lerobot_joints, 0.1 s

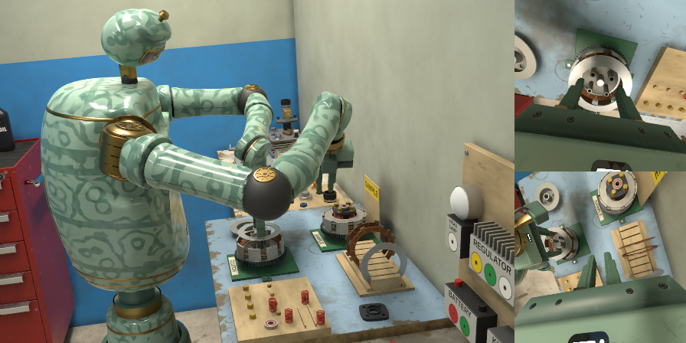R joints 80 41 -63 101 127 -107 10, 484 -132 1070, 1 39 -92, 99 -12 -5, 16. L joints 94 5 -103 108 112 -93 132, 332 -40 943, 0 0 -100, -1 -100 0, 57. Torso joints 354. Base. Camera 186 -1340 1519, 11 94 -31, 99 -14 -7
{"right_j1.pos": 80.4, "right_j2.pos": 40.9, "right_j3.pos": -63.4, "right_j4.pos": 101.5, "right_j5.pos": 127.4, "right_j6.pos": -107.1, "right_j7.pos": 9.9, "right_grip.pos": 15, "left_j1.pos": 94.2, "left_j2.pos": 4.6, "left_j3.pos": -103.4, "left_j4.pos": 107.8, "left_j5.pos": 111.6, "left_j6.pos": -93.2, "left_j7.pos": 131.5, "left_grip.pos": 52, "t1.pos": 353.6, "forward.pos": 0.0, "left.pos": 0.0, "turn_left.pos": 0.0}

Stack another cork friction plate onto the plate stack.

{"right_j1.pos": 86.4, "right_j2.pos": 35.5, "right_j3.pos": -71.3, "right_j4.pos": 92.5, "right_j5.pos": 126.1, "right_j6.pos": -108.9, "right_j7.pos": 32.9, "right_grip.pos": 15, "left_j1.pos": 93.6, "left_j2.pos": 4.7, "left_j3.pos": -103.6, "left_j4.pos": 107.8, "left_j5.pos": 110.8, "left_j6.pos": -92.8, "left_j7.pos": 131.7, "left_grip.pos": 54, "t1.pos": 353.7, "forward.pos": 0.1, "left.pos": 0.0, "turn_left.pos": 0.0}
